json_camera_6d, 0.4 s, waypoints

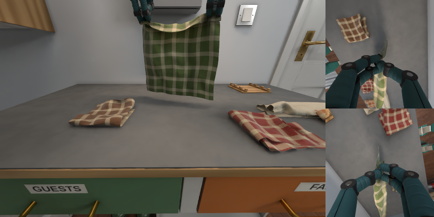R 131 -247 295, -1 90 43, -33 40 -85, 0, tips 0 -4 141, 12 8 145, -12 6 144. L -53 -274 351, 0 91 42, 33 -40 86, 0, tips 0 3 141, 12 -8 145, -12 -1 142. Base. Head 0 25. Camera 344, 0 -91 -42
{"right": {"position": [0.131, -0.247, 0.295], "rotation": [0.943, 0.147, -0.298, -0.332, 0.402, -0.854], "gripper": 0.000, "thumb": [0.000, -0.004, 0.141], "index": [0.012, 0.008, 0.145], "middle": [-0.012, 0.006, 0.144]}, "left": {"position": [-0.053, -0.274, 0.351], "rotation": [-0.945, -0.140, 0.296, 0.327, -0.401, 0.855], "gripper": 0.000, "thumb": [0.000, 0.003, 0.141], "index": [0.012, -0.008, 0.145], "middle": [-0.012, -0.001, 0.142]}, "base": [0.000, 0.000, 0.000], "head": [0.000, 0.436]}

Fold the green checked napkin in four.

{"right": {"position": [0.109, -0.226, 0.250], "rotation": [0.844, 0.231, -0.484, -0.536, 0.358, -0.765], "gripper": 0.000, "thumb": [0.000, 0.010, 0.133], "index": [0.012, -0.007, 0.137], "middle": [-0.012, -0.006, 0.138]}, "left": {"position": [-0.059, -0.270, 0.343], "rotation": [-0.848, -0.226, 0.479, 0.530, -0.361, 0.767], "gripper": 0.000, "thumb": [0.000, -0.012, 0.133], "index": [0.012, 0.009, 0.137], "middle": [-0.012, 0.007, 0.138]}, "base": [0.000, 0.000, 0.000], "head": [0.001, 0.435]}
